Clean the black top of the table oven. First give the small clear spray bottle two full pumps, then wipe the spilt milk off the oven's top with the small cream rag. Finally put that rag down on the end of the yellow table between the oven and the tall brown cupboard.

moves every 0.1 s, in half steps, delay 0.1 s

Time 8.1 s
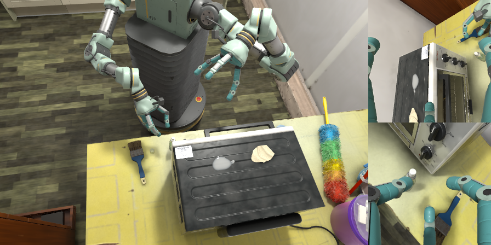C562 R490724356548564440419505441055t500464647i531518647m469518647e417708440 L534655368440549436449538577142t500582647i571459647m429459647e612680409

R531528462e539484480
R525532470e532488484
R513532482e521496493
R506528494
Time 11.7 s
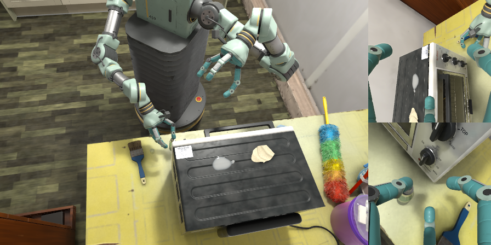C562 R497735348550562440420507441055t500464646i531518647m469518647e424708438 L534655368440549436449538577115t500566646i557467647m443467647e612680409

Rt500499501
hold
hold
Rt500499502
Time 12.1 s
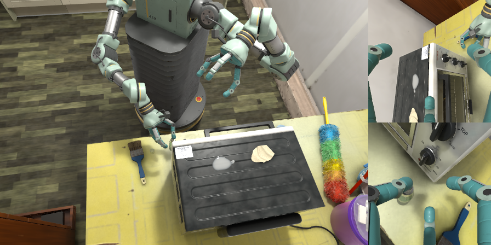C562 R496735348550562440420508441055t500464646i531518647m469518647e424708438 L534654368440549436449538577115t500566646i557467647m443467647e612679409

hold
R493526504 L500498500t500493500i496502500m504502500
R492516502 L502498495502498499500t500486500i489506500m511506500
R494502501 L505500488503496498500
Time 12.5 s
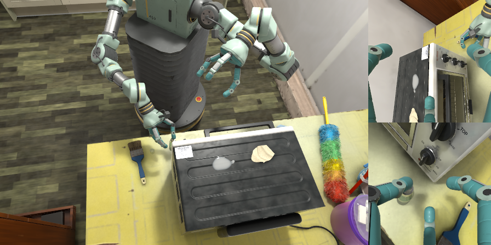C562 R496735348550562440420508441055t500464647i531518647m469518647e424708438 L534654368440549436449538577113t500564646i556468647m444468647e612679409

R495488503e502490495 L509500479504492495500i489506500m511506500
R497472502 L513500470506490494500i490506500m510506500
R497456504 L519500460507486492500t500497500i490506500m510506500
R494438506t500501500 L524500452509484491500t500495500i490506500m510506500
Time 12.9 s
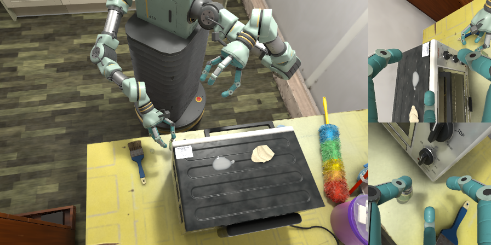C562 R496733348549564441419507441056t500463648i531518647m469518647e424707438 L535655364443551435447537576085t500552646i543475647m457475647e613677410

R482420521t500501499 L531504444509480491500t500491500i490506500m510506500
R462414539 L537506438509478491500t500488500i490506500m510506500
R439424564 L542510435509476491500t500488500i489506500m511506500
R420440579e403490536 L545512438509476491500t500488500i491505500m509505500
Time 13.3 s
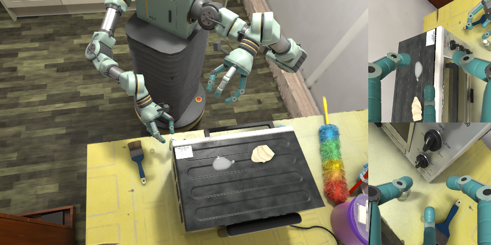C562 R493723350548564440419505441055t500464647i531518647m469518647e419701436 L540656355453557433441536572060t500543647i531482647m469482647e616669412

R409458592 L549514440508478493500t500488500i495503500m505503500
R405466597 L550516442506478494500t500497500i496502499m504502499
R404468599 L554518445506478494500t500490497i485508494m515508494
R404468599 L558522447503478494500t500498499i498501499m502501499
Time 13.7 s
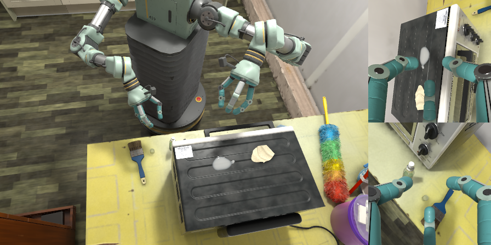C562 R480714364547564440419505442055t500464647i531518647m469518647e402699444 L548659344464562431434535566038t500529647i523487647m477487647e617663414

R404468599 L560522452503480494500t500490497i491505496m509505496
R403470598e408494581 L561524454502482495500t500500502i507496503m493496503
R403470598 L563526458503482496500t500499500i499501500m501501500
R403470598 L564528459501482497500t500503502i507496503m493496503
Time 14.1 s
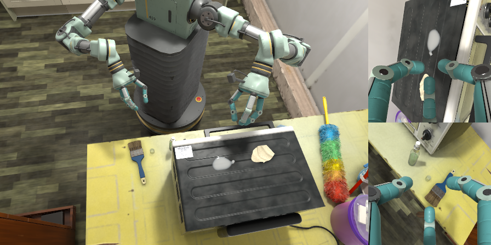C562 R464709380547564440419505442055t500464647i531518647m469518647e385698456 L558663335474565429428536559022t500522645i515491644m485491644e617665414

R403468598 L566530463501482497500
R405468597 L566528466501482497500
R410470594 L563526469501482497500
R419474584 L558524472499484498500
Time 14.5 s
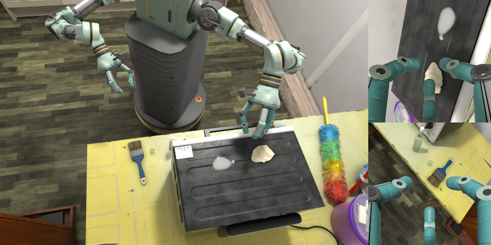C562 R449705395548564440419505441055t500464647i531518647m469518647e372695472 L568668328482566427423537552033t500525647i521488646m479488646e615673412

R437480567 L550522479499488498500
R453484547 L543518483499490498500
R474490528 L533514489499492498500
L523510492
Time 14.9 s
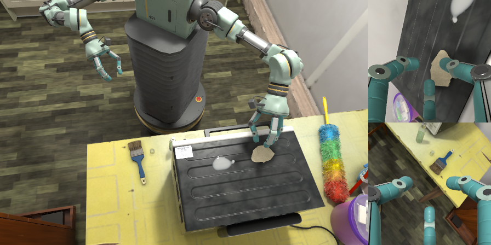C562 R437701407548564440419505441055t500464647i531518647m469518647e363692487 L577672323488566426420537546034t500525647i522487647m478487647e615678411

L512504498500496500500
hold
hold
L500496504
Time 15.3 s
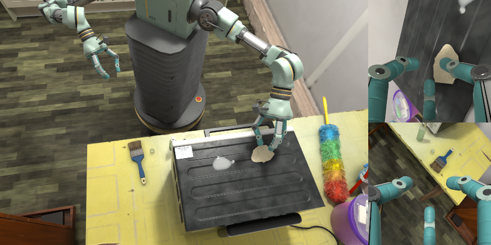C562 R436701409548564440419505441055t500464647i531518647m469518647e363692489 L581674322490566426418537544034t500525647i522487647m478487647e615679412

hold
hold
hold
R499498503
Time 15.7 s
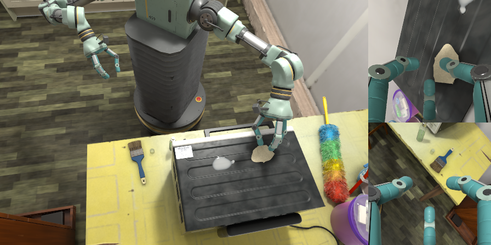C562 R436701409548564440419505441055t500464647i531518647m469518647e363692489 L581674322491566426418537544034t500525647i522487647m478487647e615679412

L501494506
hold
hold
hold
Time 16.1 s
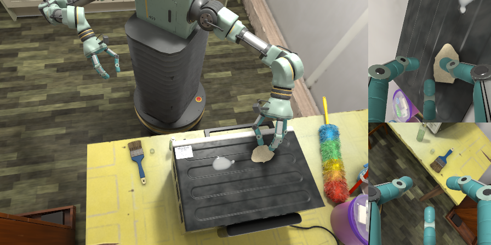C562 R436701409548564440419505441055t500464647i531518647m469518647e363692489 L581673322491566426418537544034t500525647i522487647m478487647e615679412

hold
L499510494499498503500
L497524483
L495538475500498504500
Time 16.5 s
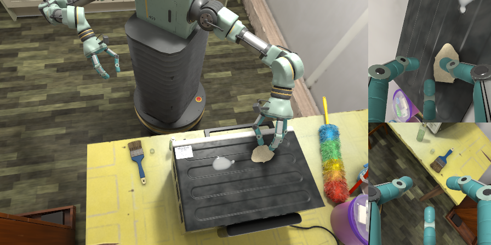C562 R436701409548564440419505441055t500464647i531518647m469518647e363692489 L581673322491566426418537544034t500525647i522487647m478487647e615679412

L495542475499498503500e497514499
L497540486
L497532495
L498522501
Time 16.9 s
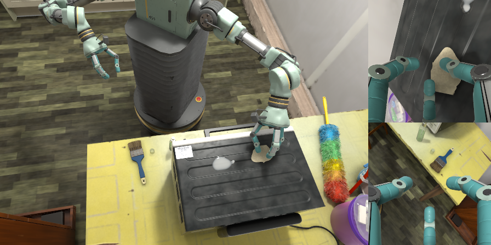C562 R436701409548564440419505441055t500464647i531518647m469518647e363692489 L580680317490566426417536543034t500525647i522487647m478487647e614682411

L497514502
L488506500
L477502497e503476498
L458500491e502458492
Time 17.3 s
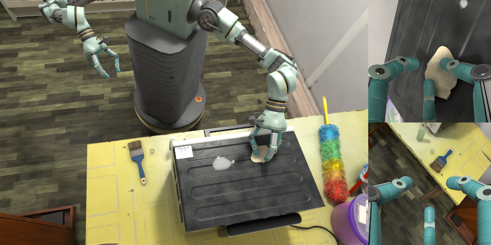C562 R436701409548564440419505441055t500464647i531518647m469518647e363692489 L580684317490566425417536543034t500525647i522487647m480486646e614684412

L445500487m498501500e494454481
L437500485m498502500e483464470
L436500483e471490461
L433500483m497502501
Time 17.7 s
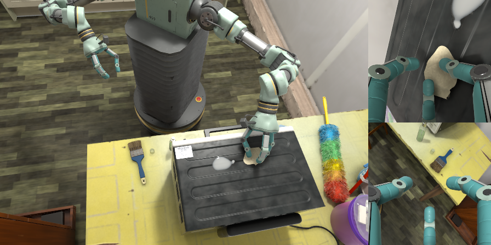C562 R436701409548564440419505441055t500464647i531518647m469518647e363692489 L572684315491566425417536542033t500524646i522487647m480487646e613678409

L424500478t500502500
L414500477m496502501
L406498475e431514433
L403498474t500502501e437498441
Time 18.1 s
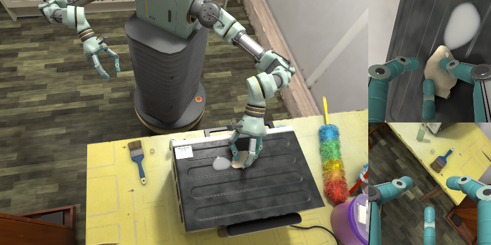C562 R436701409548564440419505441055t500464647i531518647m469518647e363692489 L561684311491566425417536542033t500525646i522487647m480487646e606680401

L412498478m495502502e444488449
L427498484e455488461
L443500493m495502502e466492471
L455500502e479492482
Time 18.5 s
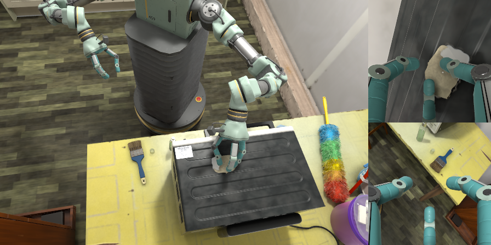C562 R436701409548564440419505441055t500464647i531518647m469518647e363692489 L547684307491566425417536542034t500526647i522487647m479487647e597679393

L471500514e491492491
L488500523t500499500e506490503
L505500525m495503500
L519500522m494503500
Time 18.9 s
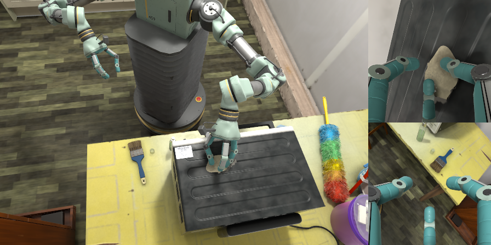C562 R436701409548564440419505441055t500464647i531518647m469518647e363692489 L541684308491566425417536542034t500526647i522487647m480487647e595677391

L529500516
L535500510m493502501
L537500500
L530500492m492499502
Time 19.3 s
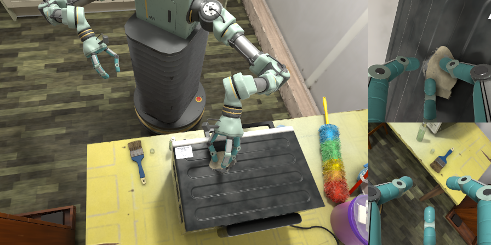C562 R436701409548564440419505441055t500464647i531518647m469518647e362692489 L545684311490566425417536542032t500525647i522487647m480490646e599676395

L515500485
L495500480m492498503
L479500482m492497503
L469502485
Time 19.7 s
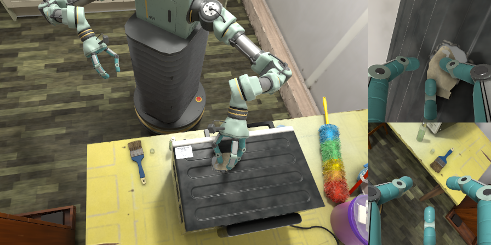C562 R436701409548564440419505441055t500464647i531518647m469518647e363692489 L548684309490566425417536542033t500525647i522487647m479490646e600676395

L464502493m493498502
L463502500
L469502510m494502501
L478502519
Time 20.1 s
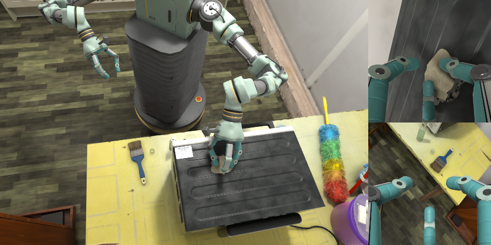C562 R436701409548564440419505441055t500464647i531518647m469518647e363692489 L543683307491566425417536542036t500525647i522487647m477484647e596677392

L498502524m495505501
L514502524
L527500519m495506500
L535500513
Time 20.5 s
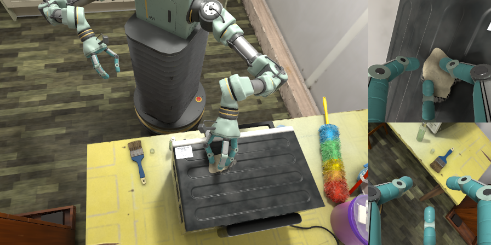C562 R436701409548564440419505441055t500464647i531518647m469518647e363692489 L542684310491565425417537542035t500525647i522487647m478485647e597676393

L537500505m493504501
L536500498
L523502487m493500502
L505502481
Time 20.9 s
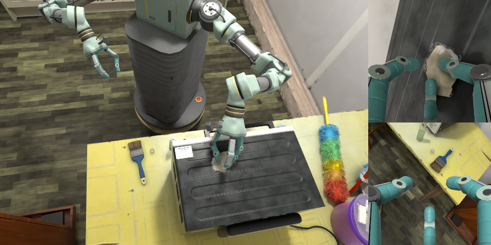C562 R436701409548564440419505441055t500464647i531518647m469518647e362692489 L547683311490566425417536542033t500525647i522487647m479491646e601676396

L486502478m492498502
L471502482m492497503
L464502488
L461502496m493499502
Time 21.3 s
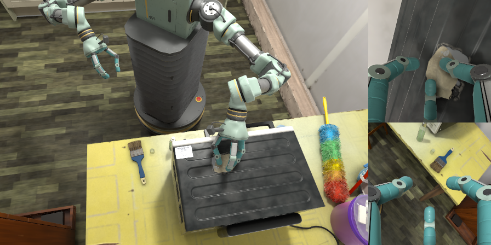C562 R436701409548564440419505441055t500464647i531518647m469518647e363692489 L547683308491566425417536542034t500525647i522487647m478489646e599676394

L464502506
L470502517m495502501
L487502521e504496503
L506502524m495505501e519490514
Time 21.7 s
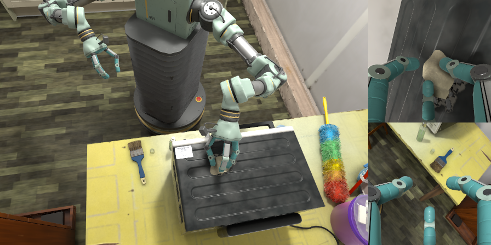C562 R436701409548564440419505441055t500464647i531518647m469518647e363692489 L542684307491566425417537542036t500525647i522487647m477484647e595676391

L525500520e524490519
L532500516m495505501
L525500509m494504501
hold
